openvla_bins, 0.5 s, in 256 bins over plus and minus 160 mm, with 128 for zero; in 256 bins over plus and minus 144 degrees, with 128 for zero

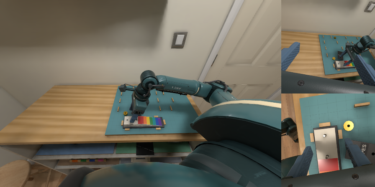R -44 105 476, -36 75 56, -12 -63 76, 66. L -276 -41 119, 25 -25 94, 97 14 -22, 110. Base. Head -31 40. Camera 467, 0 -77 -64

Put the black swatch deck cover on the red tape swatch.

141 100 169 133 99 96 152 128 128 128 128 128 128 255 128 128 128 128 128
